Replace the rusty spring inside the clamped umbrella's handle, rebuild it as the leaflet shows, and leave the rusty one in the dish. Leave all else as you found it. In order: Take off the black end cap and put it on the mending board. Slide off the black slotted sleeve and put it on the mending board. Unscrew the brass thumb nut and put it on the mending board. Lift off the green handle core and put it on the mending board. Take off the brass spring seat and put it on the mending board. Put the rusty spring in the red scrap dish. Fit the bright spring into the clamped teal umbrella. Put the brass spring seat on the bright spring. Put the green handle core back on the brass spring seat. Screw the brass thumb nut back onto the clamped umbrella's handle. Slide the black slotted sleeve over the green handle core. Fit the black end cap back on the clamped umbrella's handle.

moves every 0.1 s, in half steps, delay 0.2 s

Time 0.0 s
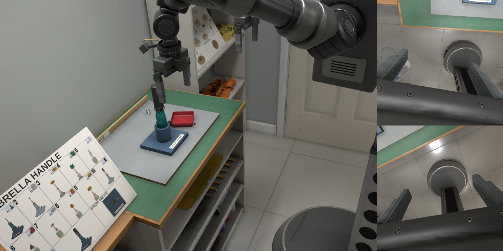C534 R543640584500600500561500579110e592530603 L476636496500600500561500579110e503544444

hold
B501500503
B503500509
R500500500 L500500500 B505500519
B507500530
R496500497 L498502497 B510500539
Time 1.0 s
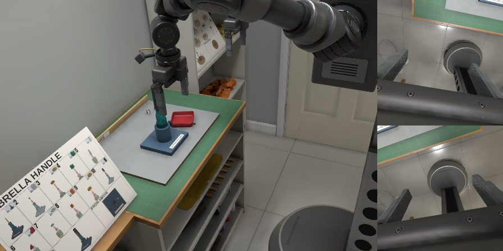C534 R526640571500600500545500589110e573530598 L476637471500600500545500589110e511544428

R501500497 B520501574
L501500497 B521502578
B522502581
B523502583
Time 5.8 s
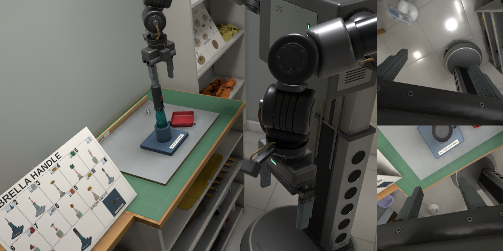C534 R460646541500600499579501561064e472552596 L531637375500600500463500593110e589544372

R475516558502534499500
R476520555500534500500
R478522551501534502500
R482520542501526502500
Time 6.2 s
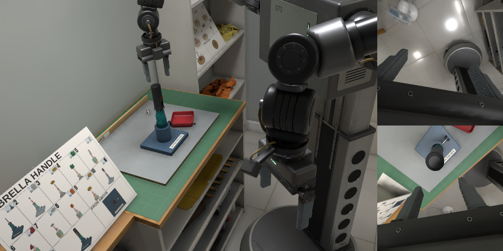C534 R456649551500600500590500543064e473556606 L531637375500600500463500593110e589544372

R485516531500520500500
R491510517
R498504505500504500500
hold
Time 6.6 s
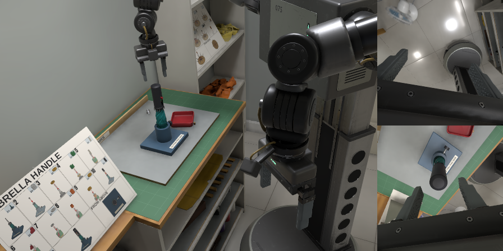C534 R453653558500600500596500529064e473560611 L531636375500600500463500593110e589544372

hold
hold
hold
R498518492500498500490
R497536486
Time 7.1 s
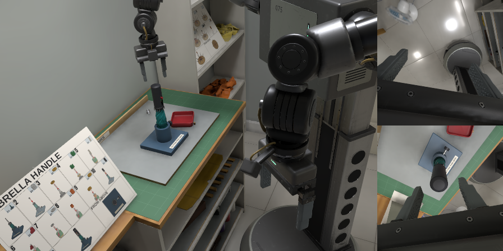C534 R453652558500600500596500529064e473560611 L531636375500600500463500593110e589544372

R498544488500498500500
R497538495e486536496
R500522500e493528504
R501508502
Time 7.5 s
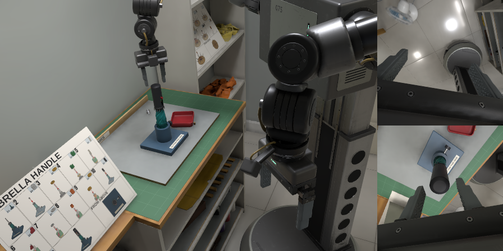C534 R452660555500600500595500530054e471565608 L530637375500600500463500593110e589544372

R501500502
R500500500500500500471
hold
hold
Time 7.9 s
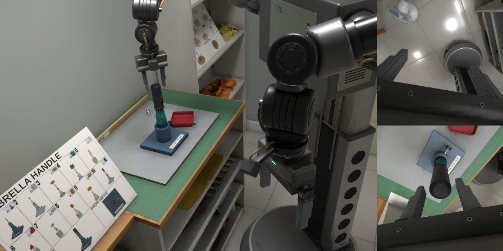C534 R452661556500600500595500530054e470566609 L531636375500600500463500593110e589544372

hold
hold
hold
hold
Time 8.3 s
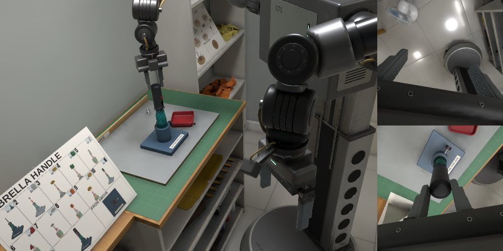C534 R452661556500600500595500530037e470566609 L531636375500600500463500593110e589544372

hold
R500488500
R500478500
R500468500
R502460499501500502500
R503478501
hold
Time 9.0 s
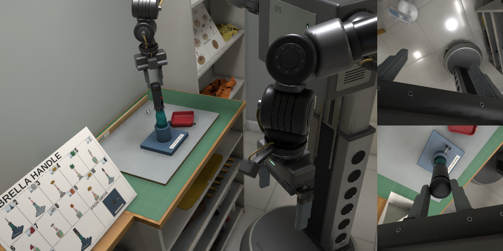C534 R452657556500600500595500530037e471564609 L530636375500600500463500593110e589544372

hold
hold
R500500500
R505496488
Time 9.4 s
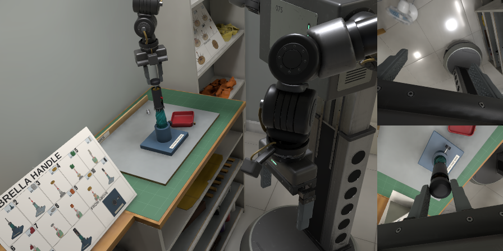C534 R452656556500600500595500530037e471563609 L530637375500600500463500593110e589544372

R507488468
R510494444
R512512424
R516540418
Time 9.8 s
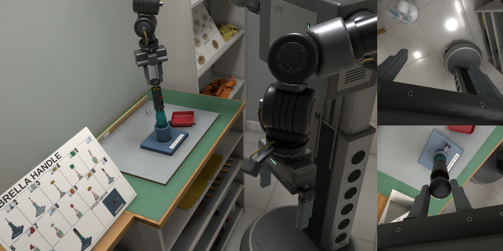C534 R453654550499600500595500530037e470562604 L531636375500600500463500593110e589544372

R513566426
R514586435e470550427
R512594440e474556430
R512592443
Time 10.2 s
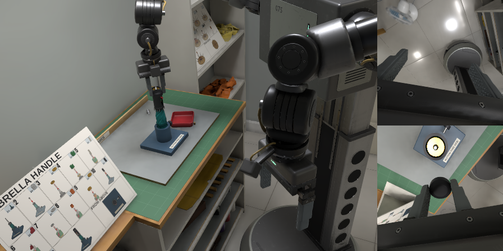C534 R456664537500600501595500530037e464569589 L531637375500600500463500593110e589544372

R510594444
R508594449
R509600456
R506602467
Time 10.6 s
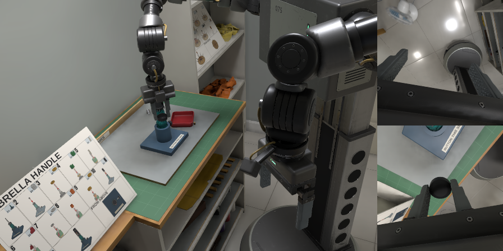C534 R458683525500600501595500530037e460582575 L530636375500600500463500593110e589544372

R505608476
R502608487
R502608495e508588482
R500594500e510580490
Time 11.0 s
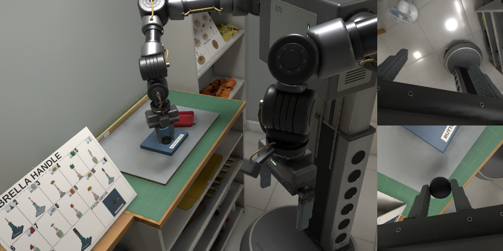C534 R460707518500600501595500530037e460599566 L531636375500600500463500593110e589544372

R501576502e511568496
R500554500e509544492
R500536500
R500520500
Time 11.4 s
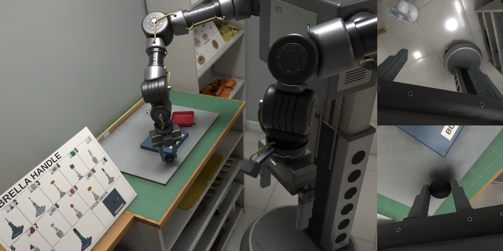C534 R460721518500600500595500530037e462612564 L530636375500600500463500593110e589544372

hold
hold
hold
R500502500500500500517
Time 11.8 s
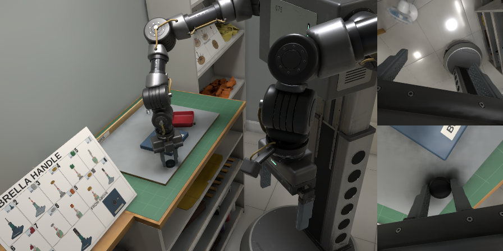C534 R460725518500600500595500530037e463614564 L531637375500600500463500593110e589544372

hold
hold
hold
hold
hold
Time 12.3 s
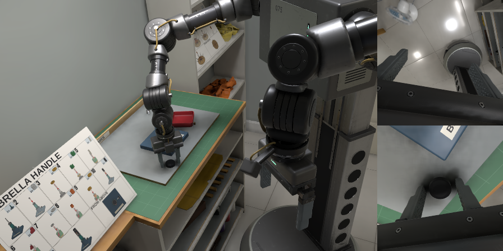C534 R460725518500600500595500530054e463614563 L530637375500600500463500593110e589544372

R501486502
R501462502
R498432501500498500503
R499408498500496500500
R499390503500494500500
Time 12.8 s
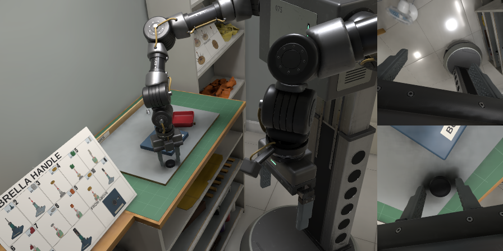C534 R460721518499600500595500530054e462609565 L530637375500600500463500593110e589544372

R500384512500492500500
R497382523501492497500
R494386533501492497500
R492390543502492499500
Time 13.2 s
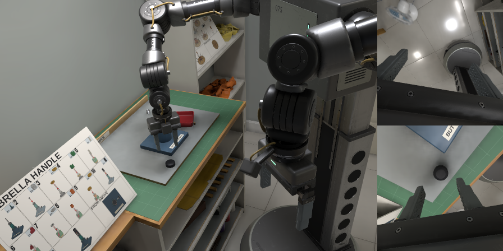C534 R459699520499600500594501535057e460593572 L531637375500600500463500593110e589544372

R491394553500492500500e511418565
R490396560500494500500e518418568
R490400563502494499500e521430571
R488400564502492499500e526438570
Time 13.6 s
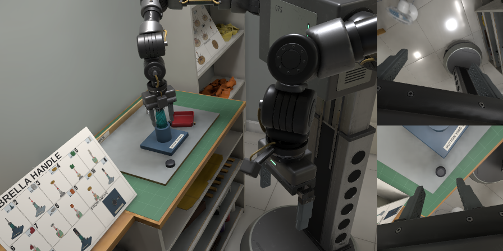C534 R457677529499600500592501540057e462577585 L530637375500600500463500593110e589544372

R486400565501492497500e531438572
R486418572499492498500e535450579
R484448589500494500500
R485494584502494499500
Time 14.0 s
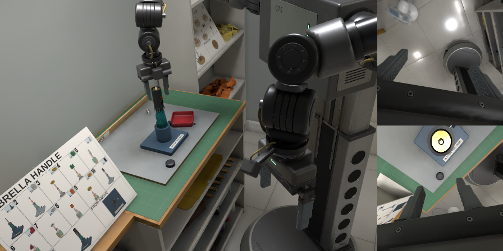C534 R454655544500600500589500545057e468564600 L530637375500600500463500593110e589544372

R489536554
R495564524
R497574504
R499568498
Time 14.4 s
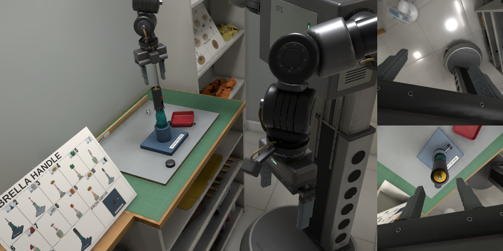C534 R452659556500600500588500547057e470568609 L531636376500600500463500593110e589544372

R502556499
R501536502
R501518502
hold
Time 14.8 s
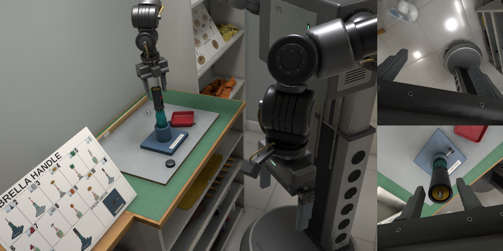C534 R452671556500600501588499547057e468575608 L531637375500600500463500593110e589544372

hold
R499498498500500500473
hold
hold
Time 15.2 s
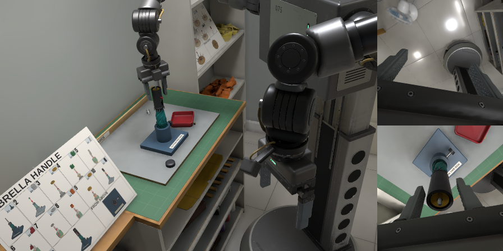C534 R452671556500600500588500547057e468576608 L530636375500600500463500593110e589544372

hold
hold
hold
R502500499500500500492
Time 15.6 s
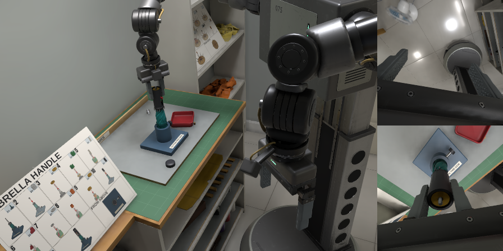C534 R452671556500600500588500547037e468576608 L531636375500600500463500593110e589544372

hold
hold
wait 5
R503490501
R503480501
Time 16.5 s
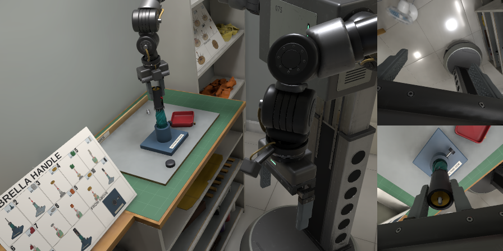C534 R452671556500600500588500547037e468576608 L530636375500600500463500593110e589544372

R502464499e507472505
R502450499
R502438499
R503434501
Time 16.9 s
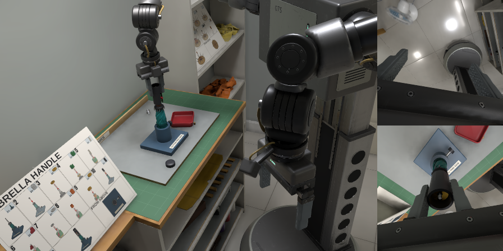C534 R452663556500600500588500547037e469571609 L530636375500600500463500593110e589544372

R500438500
R500444500
R500458500500500500500
R500470500
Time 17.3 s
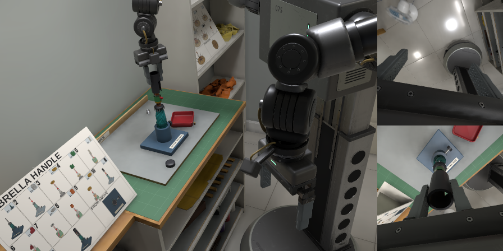C534 R453651556500600500588500547037e472565610 L531636375500600500463500593110e589544372

R499486503
hold
R500500500
hold
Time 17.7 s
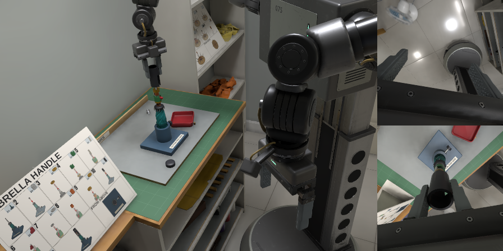C534 R453649556500600500588500547037e473563611 L531636375500600500463500593110e589544372

hold
R480488505e505476493
R456482511e508468489
R430498519e498486485
R419530523e486520483
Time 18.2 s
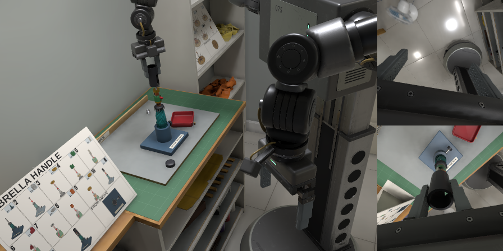C534 R448647557500600500588500547037e473559610 L531636375500600500463500593110e589544372

R420566522e475550484
R431594520e470564480
R441608517e472568479
R446608514e474562471
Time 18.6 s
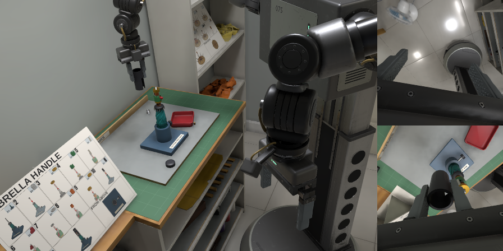C534 R432660561501600500588499547037e469567606 L530636375500600500463500593110e589544372

R454608512e476568470
R460612511
R468618509
R474622508
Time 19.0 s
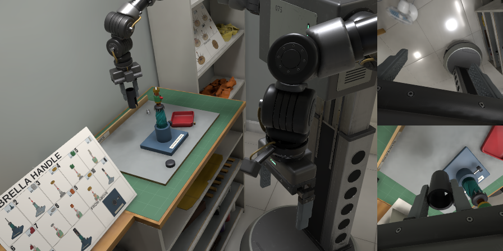C534 R424679563501600500588499547037e464580599 L531636375500600500463500593110e589544372

R484622504
R494616501
R502600499
R504580500
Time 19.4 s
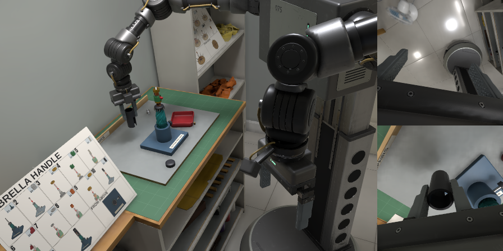C534 R420703564501600500588499547037e462597592 L530636375500600500463500593110e589544372

R503556501
R501536502
hold
R502504499
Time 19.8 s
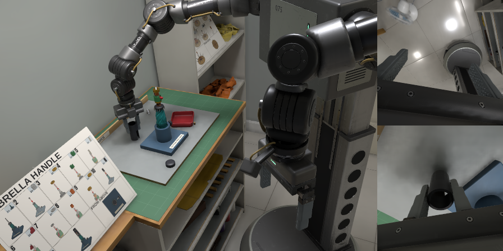C534 R420716564500600500588500547037e462606589 L530636375500600500463500593110e589544372

R502502499
hold
hold
R500502500500500500519
hold
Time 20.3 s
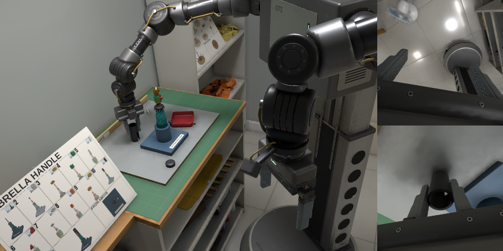C534 R420716564500600500588500547037e462606588 L531636375500600500463500593110e589544372

hold
hold
hold
hold
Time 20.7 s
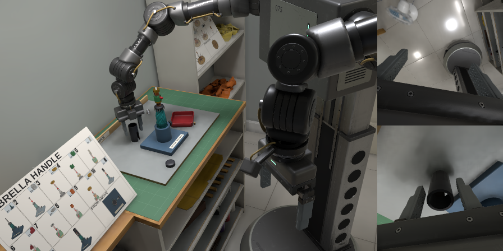C534 R420716564500600500588500547056e462607588 L530637375500600500463500593110e589544372

R502486499
R500464500
R500440500500502500500
R500426500500506500500
R502426499500516500500
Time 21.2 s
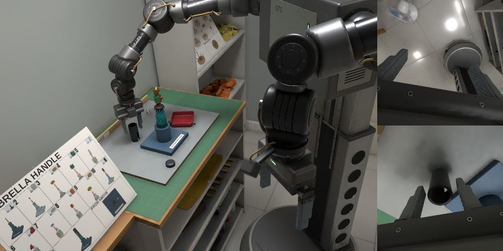C534 R420708564500600500589500546056e462602591 L530637375500600500463500593110e589544372

R502436499500530500500
R506448499500538500500
R508452498500540500500
R511452499500542500480
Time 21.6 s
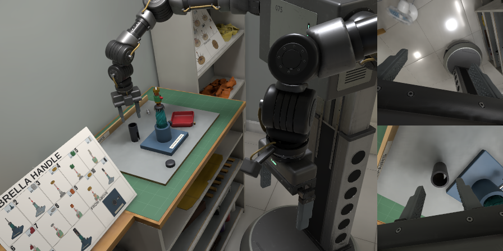C534 R421697564500600500595500531056e462594595 L531636375500600500463500593110e589544372

R514454497500542500500
R519454496499542498500
R519454494500540500500
R522456494502540499500
